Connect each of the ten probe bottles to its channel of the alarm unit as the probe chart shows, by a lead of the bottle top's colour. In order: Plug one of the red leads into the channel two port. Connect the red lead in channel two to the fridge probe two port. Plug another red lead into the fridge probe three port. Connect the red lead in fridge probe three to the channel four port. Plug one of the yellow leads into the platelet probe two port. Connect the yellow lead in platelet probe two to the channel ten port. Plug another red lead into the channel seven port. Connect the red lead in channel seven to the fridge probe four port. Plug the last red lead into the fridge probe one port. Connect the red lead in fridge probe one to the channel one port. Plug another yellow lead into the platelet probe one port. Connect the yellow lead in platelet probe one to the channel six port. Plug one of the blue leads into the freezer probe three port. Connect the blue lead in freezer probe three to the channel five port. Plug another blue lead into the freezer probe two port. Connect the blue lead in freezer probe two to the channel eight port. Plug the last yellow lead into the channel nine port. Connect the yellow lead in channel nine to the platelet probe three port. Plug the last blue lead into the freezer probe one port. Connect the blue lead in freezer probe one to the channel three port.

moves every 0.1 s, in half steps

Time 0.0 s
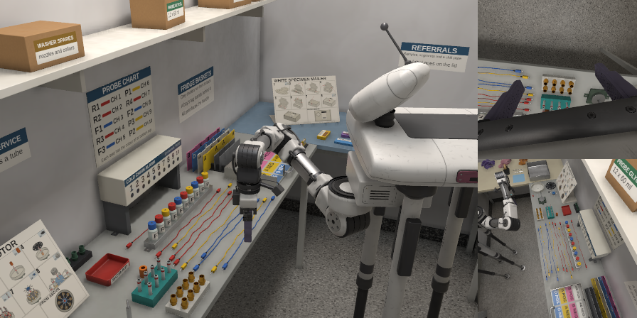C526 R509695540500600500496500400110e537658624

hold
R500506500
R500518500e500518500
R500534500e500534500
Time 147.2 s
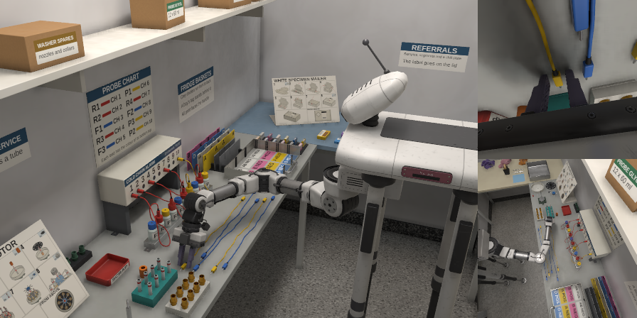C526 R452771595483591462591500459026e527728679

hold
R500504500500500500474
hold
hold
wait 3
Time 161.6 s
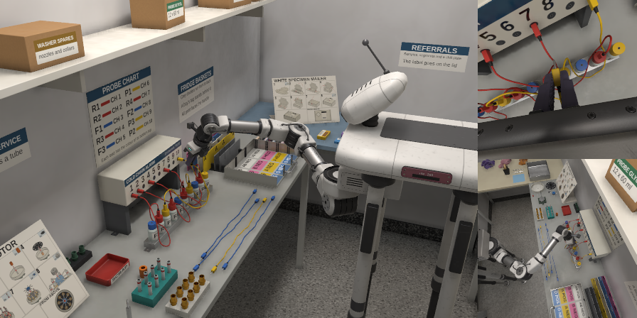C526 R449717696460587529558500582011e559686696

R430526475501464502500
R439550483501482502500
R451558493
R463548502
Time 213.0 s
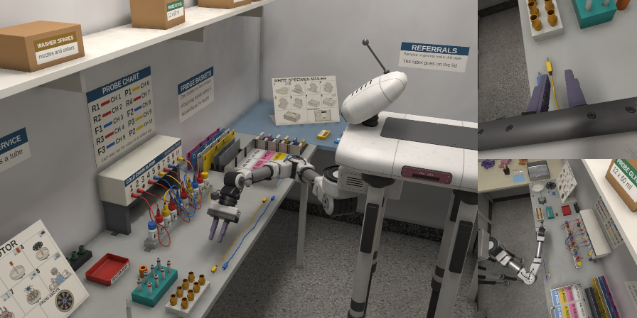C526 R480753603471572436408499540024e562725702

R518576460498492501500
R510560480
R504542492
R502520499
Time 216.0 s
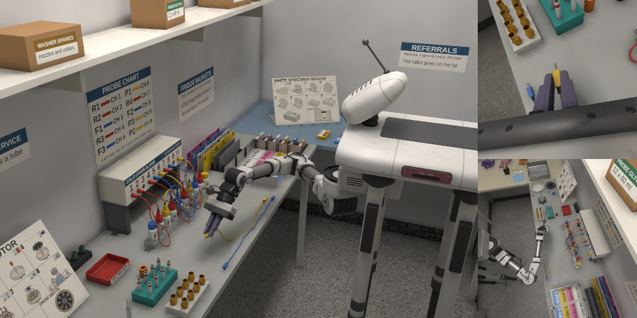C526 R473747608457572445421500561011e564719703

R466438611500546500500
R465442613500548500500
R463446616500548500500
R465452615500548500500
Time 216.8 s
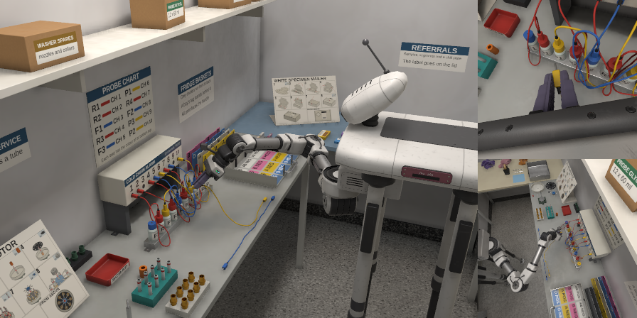C526 R457723661431572489483500599011e578701706

R466470624500548500500
R466476624502548499500
R465484626502548499500
R465492626500546500500
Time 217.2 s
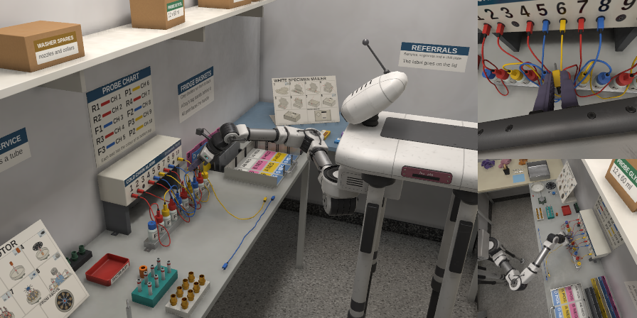C526 R450717689432572514519500598011e576694704

R466504624501538502500
R467518621503526501500
R468536604502514499500
R470552578
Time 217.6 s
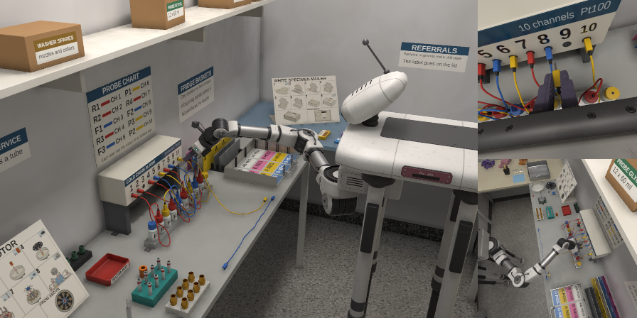C526 R444720714436572528539499592011e570696703

R471554550
R472544529
R479528512
hold
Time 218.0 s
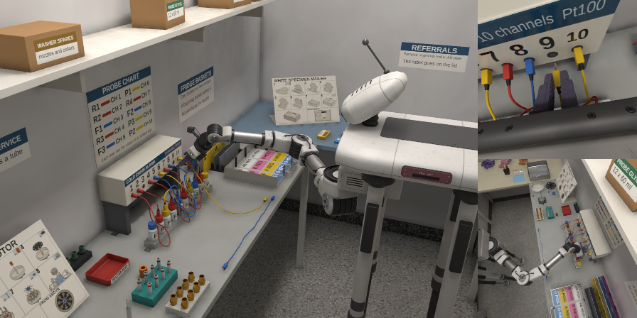C526 R438729722436572528539499592011e565701703

R499504498
hold
hold
hold
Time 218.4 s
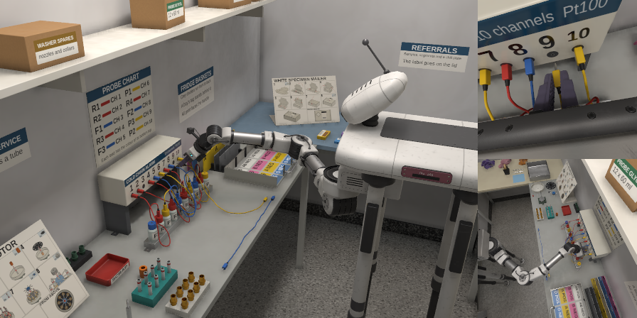C526 R438730722436572528539499592011e565701703

R498500501
R494498502501500502500
R491496503
R488496502501498502500
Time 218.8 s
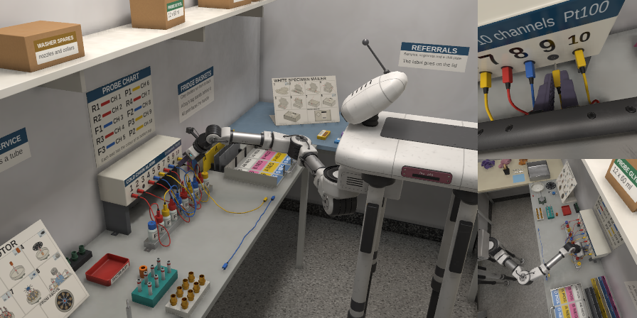C526 R437729722435571528539499592011e564701702

R488496502501498502500
R491498503
R491500505
R489500506
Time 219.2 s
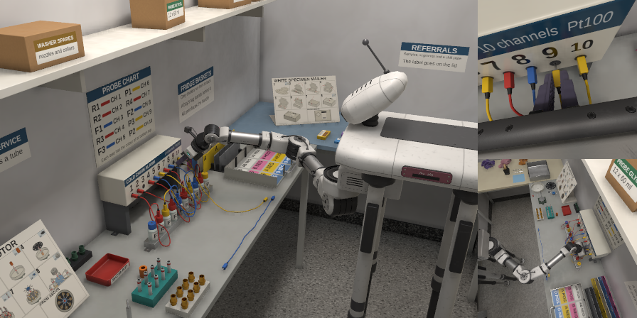C526 R435729723435570528538499592011e563702702

R489500504
R489500504
R487500505
R485500505
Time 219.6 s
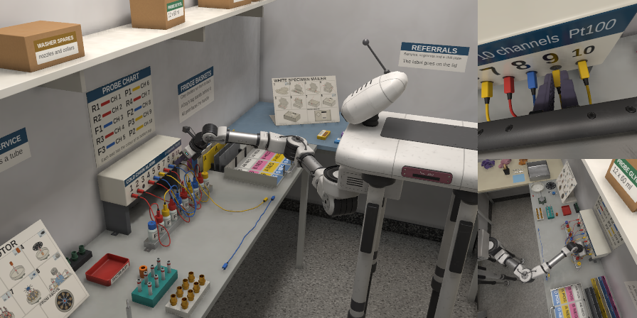C526 R433729724435571528538499592011e560702701

R485500505
R481500506
R479500507
R481500506
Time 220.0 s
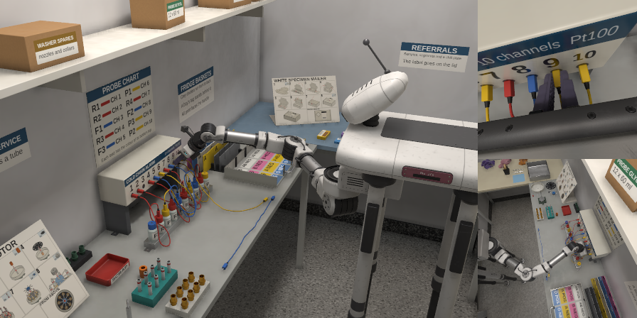C526 R432729724436572527538499592011e558702700

R498500501
R498500501501500504500
hold
hold
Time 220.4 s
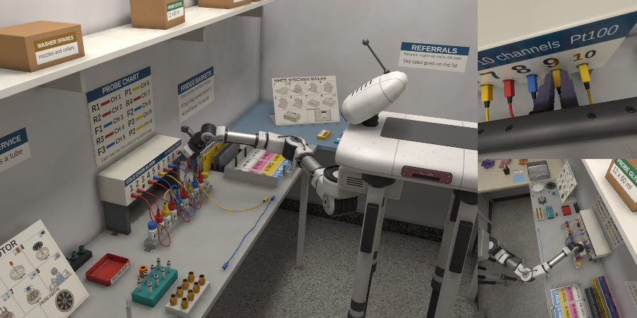C526 R432729724435571528538499592011e559702700

hold
hold
R500500500500500500500
hold
hold
hold
R500500500500500500511
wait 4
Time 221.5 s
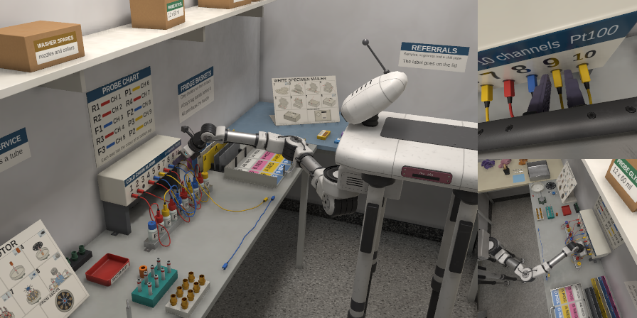C526 R432729724435571528538499592022e559702700

hold
R506492498501500502500
R520472491
R541450484503494497500
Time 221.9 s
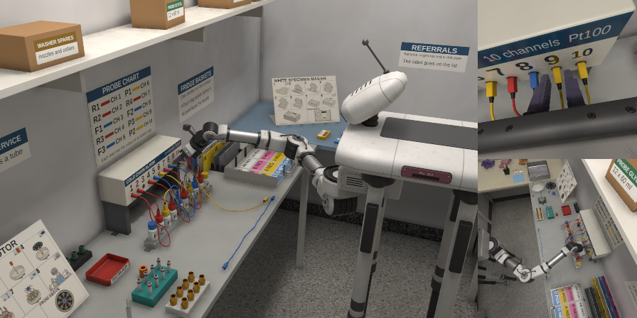C526 R433727723435571528539499592022e561701701

R563436481506484485500
R584440480510474473500
R604456483513466464500
R618480487513460458500
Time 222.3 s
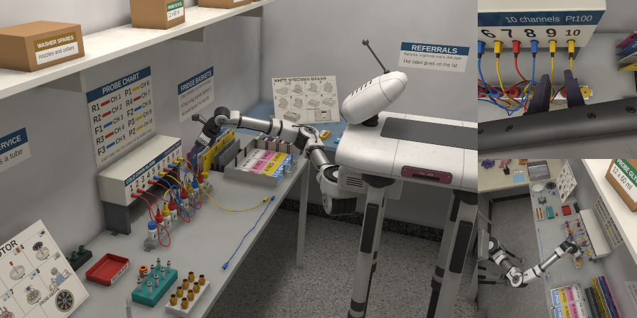C526 R454714719446581522517485597022e572691702

R624498492512458456500
R625512493512458456500
R623522496514458455500
R621532497514458455500
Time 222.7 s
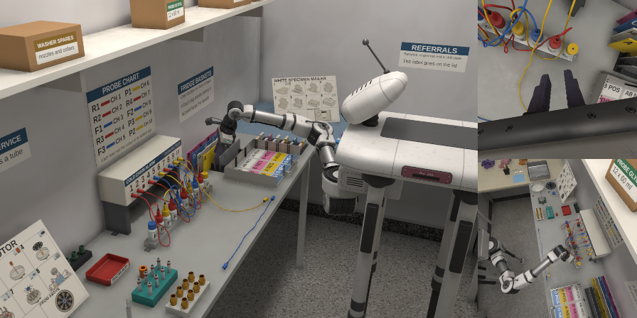C526 R477716718465592517485476596022e585686703

R621542495514458453500
R616550494514458453500
R613560495514458455500
R608568495514458455500
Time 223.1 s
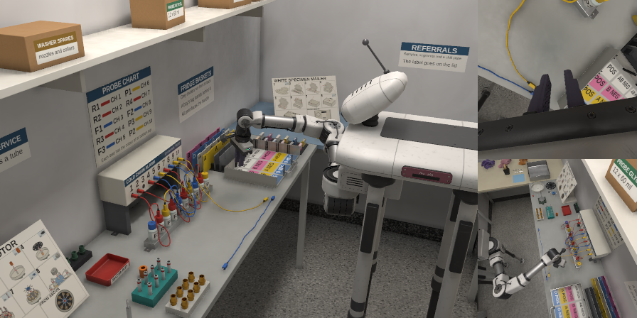C526 R502726716490597521449477583022e597684702

R602576495514458455500
R593584494514458455500
R585592494514458455500
R572594494512464462500e514518504
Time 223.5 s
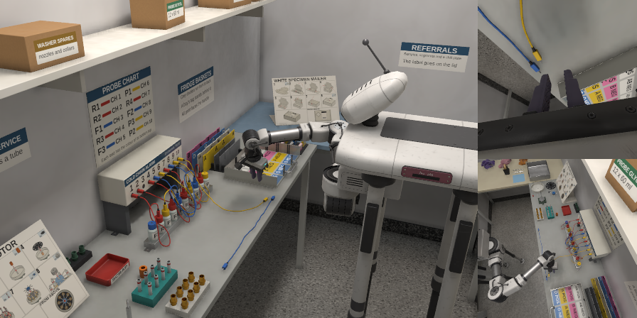C526 R522744715514594532421491561022e604685702

R556592496507478477500
R537584496502490489500
R518564498
R508542497499500498500
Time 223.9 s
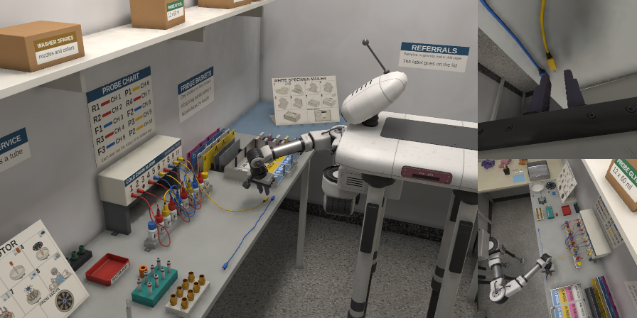C526 R531763715521590537414499552022e606691703

R502520499
hold
hold
hold
hold
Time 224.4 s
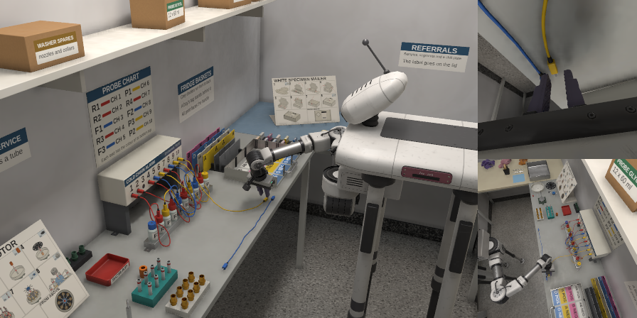C526 R531764715522590537414499552022e606692704

R501516497
R502530495499500498500
R501532496
R501524497
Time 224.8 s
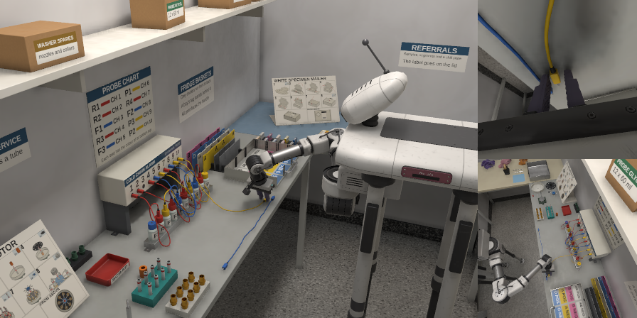C526 R531770714523590536414500552022e605694704

R502512499
hold
R500502500
hold
R500502500500500500478
hold
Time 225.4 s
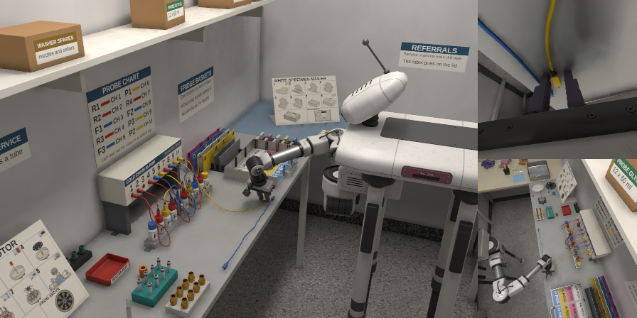C526 R531771714523590537415500552021e605695705

hold
hold
R499498503
R494474502499500503500
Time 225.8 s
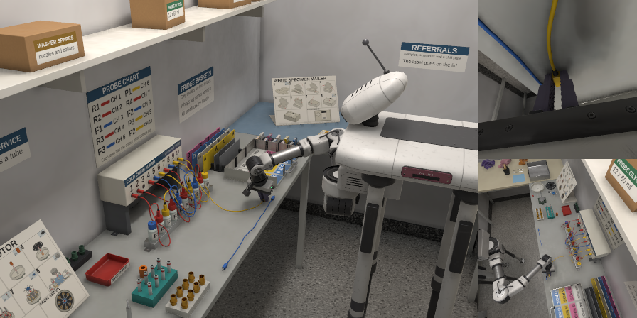C526 R531770714522590536414500552011e605695705

R488444502496504508500
R482422502489514523500e533488491
R475412500481524538500e554502490
R471414501478530548500
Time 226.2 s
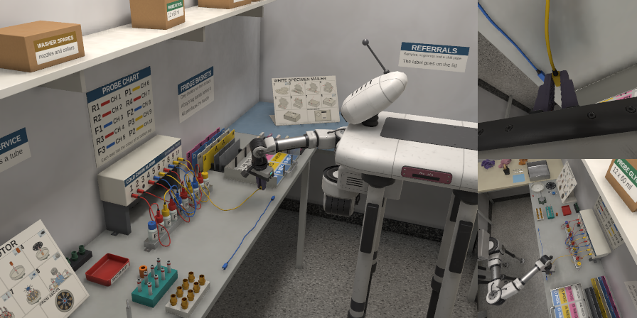C526 R527753714507596526423489563011e612693703

R466416501479530549500
R460420501476530548500
R456424500476530548500
R450428502477530550500
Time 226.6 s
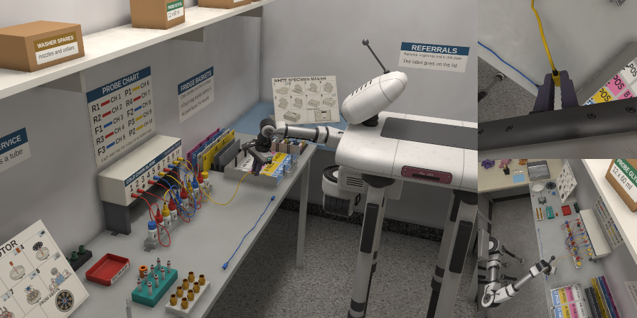C526 R518736714475596511446477581011e620697701

R444430504477530550500
R439438506476530548500
R431444509479530549500
R425452511479530549500
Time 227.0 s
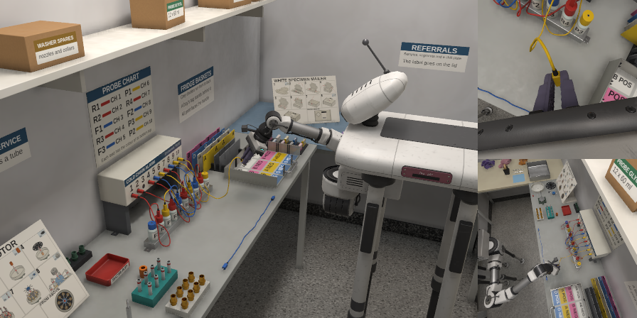C526 R504723716444583506475477594011e622704702

R422458514477530550500
R419466517477530550500
R418472520479530549500
R412476521479530549500
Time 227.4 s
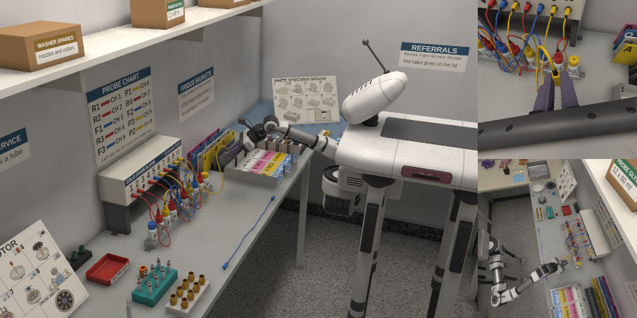C526 R486716720420559509503489599011e618714704

R409482525480528547500
R408494529488518532500
R412510534494508515500
R429538539499504504500
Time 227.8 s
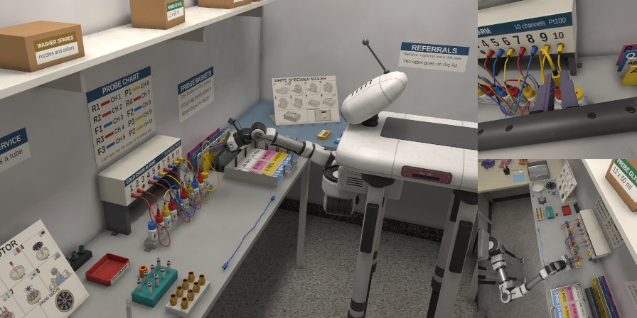C526 R467716727411543514516500599011e606721706

R451564542
R472584541
R484590535
R495576523
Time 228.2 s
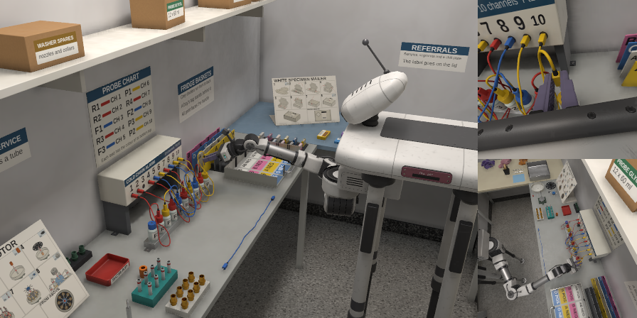C526 R462731734411543515516499599011e600730706

R499554511
R502528506500500500500
hold
hold
hold
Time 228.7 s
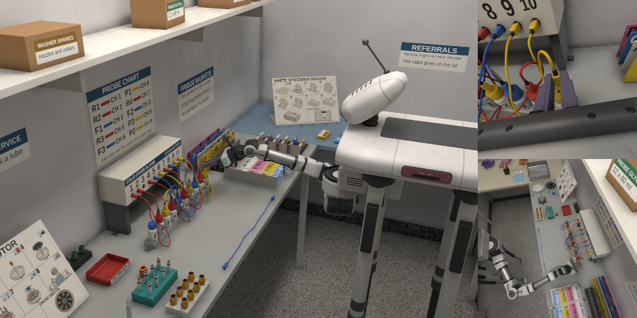C526 R462738736411543515516499599011e600734705

R501502497
R500506494499500498500
R500508494499500496500
R498510494
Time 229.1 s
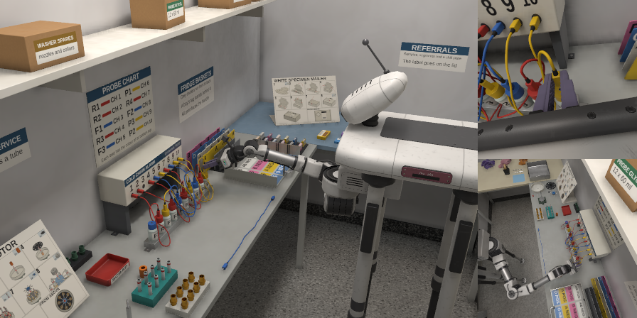C526 R462740735412544515516499599011e600734705

R499510496499500498500
R499512498
R500512500
R500512500
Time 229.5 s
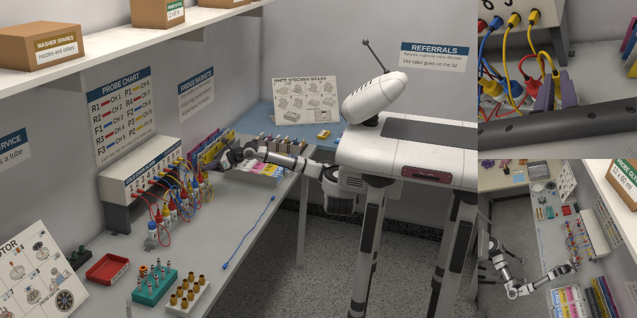C526 R462742734412545515516499599011e600735705

R502514499
R500516500
R500520500
R500518500
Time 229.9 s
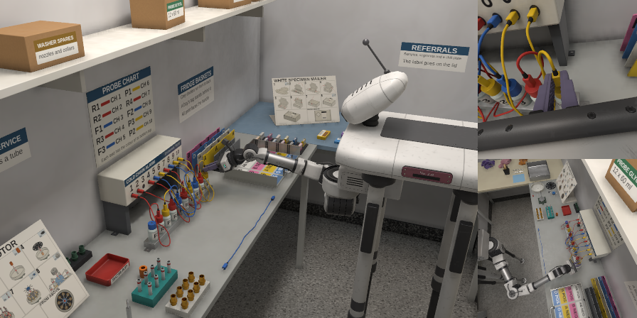C526 R462743734411544515516499599011e600736705

R500522500
R500526500
R500530500
R500530500
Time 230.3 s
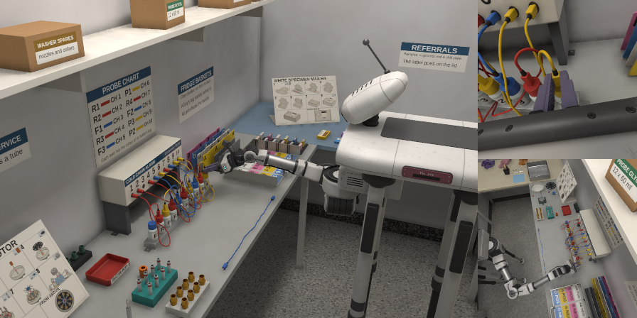C526 R462745734411543515516499599011e601738704

R500530500
R500536500
R500540500
R496504501499500498500
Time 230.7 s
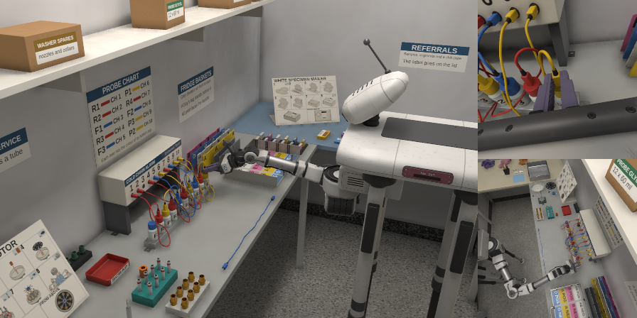C526 R462745734410541515516499599011e601739704

hold
hold
R499504503
hold
hold
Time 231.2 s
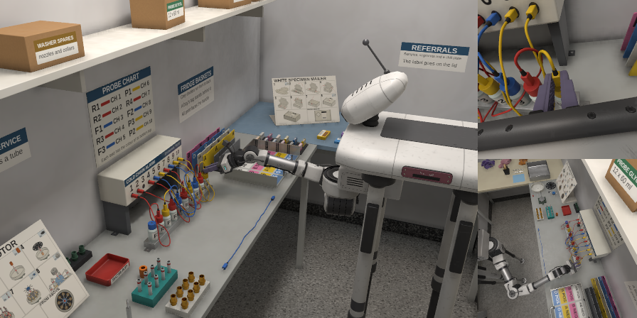C526 R462745734411542515516499599011e601738704

R500502500
hold
hold
hold
R500500500
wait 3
R500500500500500500515
hold
hold
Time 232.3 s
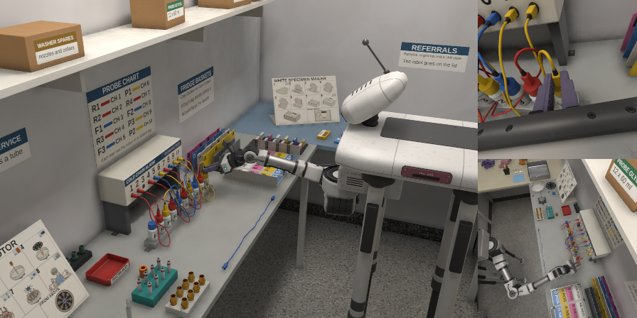C526 R462745734411542515516499599019e601738704

hold
hold
hold
R504498499
R522486497
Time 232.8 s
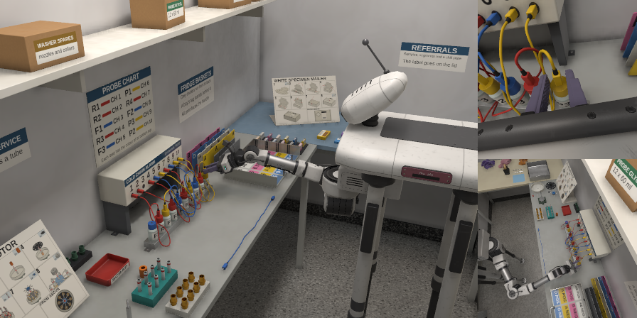C526 R463744734411542515516499599026e601738704

R545472495
R571456491504494492500
R588448485509488482500
R589452482518480471500
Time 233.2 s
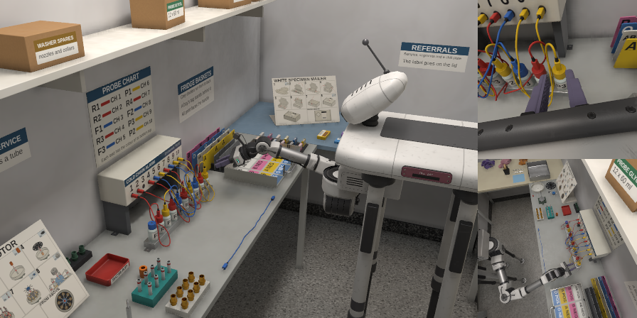C526 R479735732414549513511493599026e612733703

R581464483522472461500
R576474482523468456500
R578480482524468454500
R580486479524466454500
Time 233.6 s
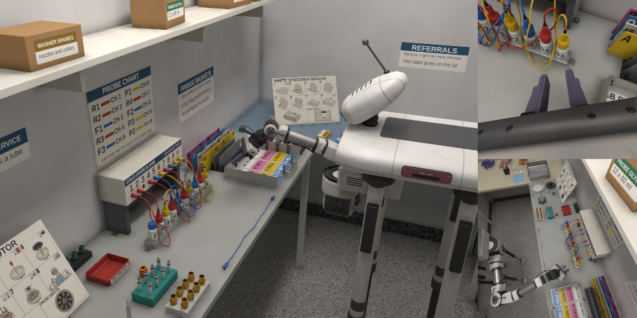C526 R496729728431572506483477596026e619716703

R581494477524466454500
R581502477524468454500
R581506477524468454500
R581512479524468454500
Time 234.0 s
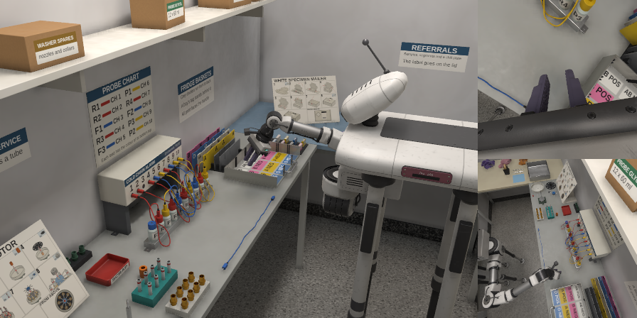C526 R513729723457590507453471583026e623703701

R580518479524468454500
R576528481526468453500
R575536483526468453500
R568546488524468454500
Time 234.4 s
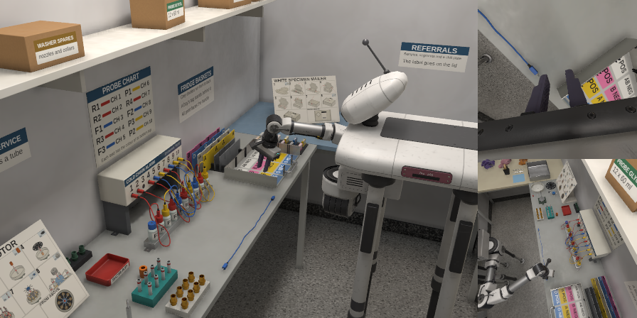C526 R529736719486597518426478564026e626693698

R560554490524470454500
R546566493524470454500
R535574497523470456500
R525580498518478466500
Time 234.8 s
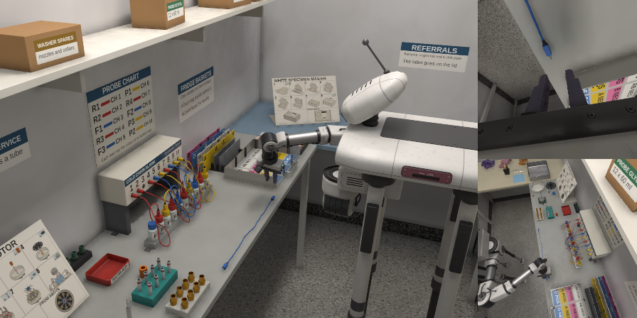C526 R539750718512593535410495543026e623687698

R516580499513486477500
R508566497507492489500
R502548499
R500526500
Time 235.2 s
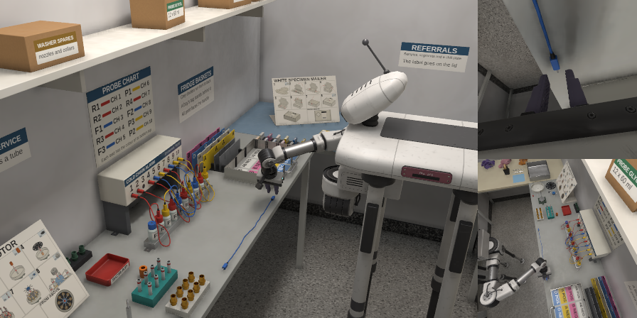C526 R540763718517590540408500539026e619690700

hold
hold
hold
R501518497499500498500e498516505
R501536497
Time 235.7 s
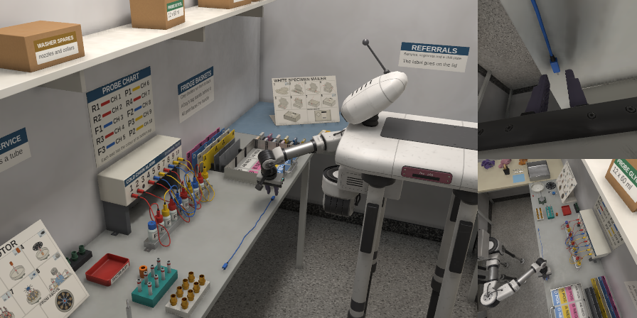C526 R540765717517590540408501539026e618692701

R499536498
R499526498498500501500
hold
R500504500
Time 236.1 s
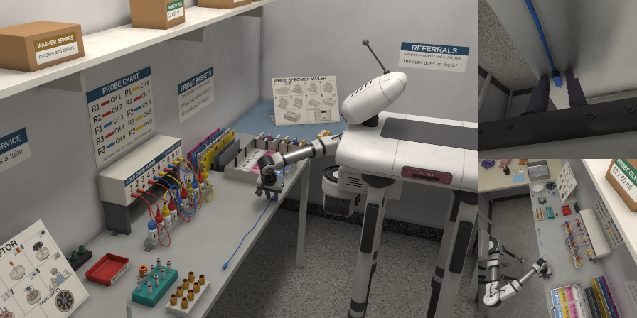C526 R540771717517590539408501539026e618695702

hold
hold
R500502500500500500474
hold
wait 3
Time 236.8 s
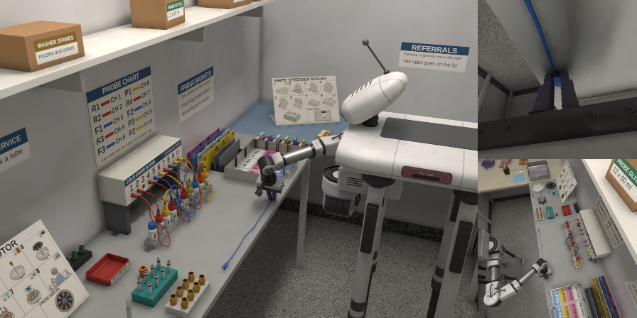C526 R540771717517590539408501539011e618695702

hold
R497490497
R492468490
R478442472498504505500
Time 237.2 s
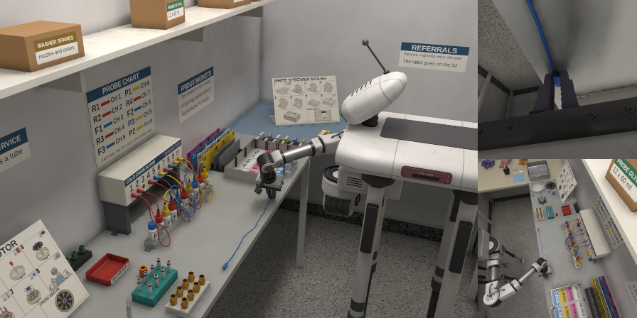C526 R539766715517591539408501539011e617693701

R459426448492510513500
R444426428487516523500
R436434416481522532500
R430444408479526537500
